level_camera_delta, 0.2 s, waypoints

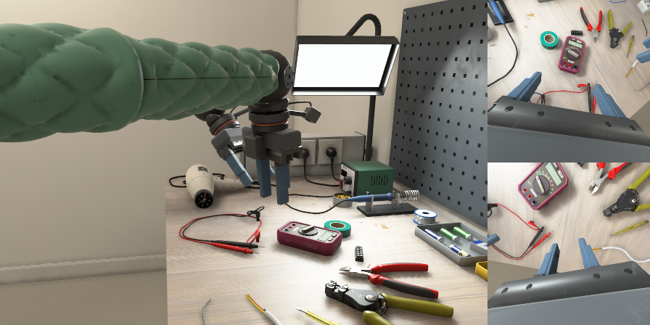R 56 239 712, 8 100 5, 58 0 -81, 38. L 33 259 902, 56 75 -36, -48 -7 -87, 100. Camera 391, 0 25 97, 100 0 0

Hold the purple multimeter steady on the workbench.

R533524535501493497495 L531519481500506488497
